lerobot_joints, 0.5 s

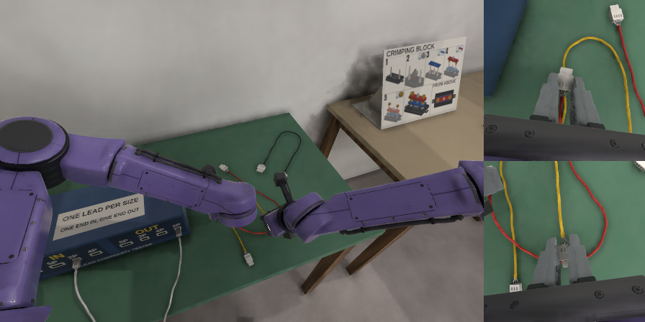R joints 114 35 52 131 -112 -53 -89, 432 -44 52, 43 30 -85, 56 -83 0, 15. L joints 104 24 62 118 30 103 98, 469 97 51, 49 29 -82, 52 -86 0, 19. Torso joints 677. Base. Camera 128 6 611, 67 5 -74, 8 -100 0
{"right_j1.pos": 114.2, "right_j2.pos": 35.2, "right_j3.pos": 51.8, "right_j4.pos": 130.7, "right_j5.pos": -112.0, "right_j6.pos": -53.4, "right_j7.pos": -88.6, "right_grip.pos": 16, "left_j1.pos": 103.8, "left_j2.pos": 23.6, "left_j3.pos": 62.2, "left_j4.pos": 117.9, "left_j5.pos": 29.5, "left_j6.pos": 103.4, "left_j7.pos": 97.6, "left_grip.pos": 21, "t1.pos": 676.7, "forward.pos": 0.0, "left.pos": 0.0, "turn_left.pos": 0.0}

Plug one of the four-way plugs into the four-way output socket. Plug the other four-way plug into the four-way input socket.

{"right_j1.pos": 114.0, "right_j2.pos": 34.9, "right_j3.pos": 51.8, "right_j4.pos": 130.0, "right_j5.pos": -112.1, "right_j6.pos": -53.1, "right_j7.pos": -88.8, "right_grip.pos": 0, "left_j1.pos": 103.9, "left_j2.pos": 23.6, "left_j3.pos": 62.2, "left_j4.pos": 119.4, "left_j5.pos": 29.2, "left_j6.pos": 103.2, "left_j7.pos": 97.5, "left_grip.pos": 0, "t1.pos": 676.7, "forward.pos": 0.0, "left.pos": 0.0, "turn_left.pos": 0.0}
